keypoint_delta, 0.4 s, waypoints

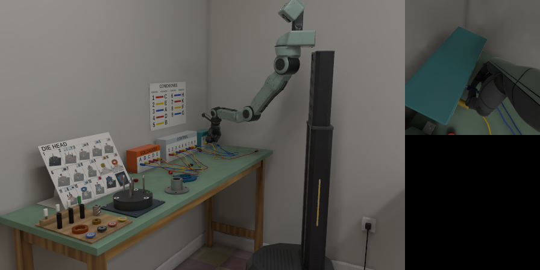R 45 545 2710, -42 90 -15, 45 34 82, 0, tips 23 43 128, 25 67 131, 8 54 76, -14 52 67. Base. Camera 586, 0 18 98, 100 0 0

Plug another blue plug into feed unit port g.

R483498507500500501500500501t505525485i505476483m500500500r500500500 B500500500
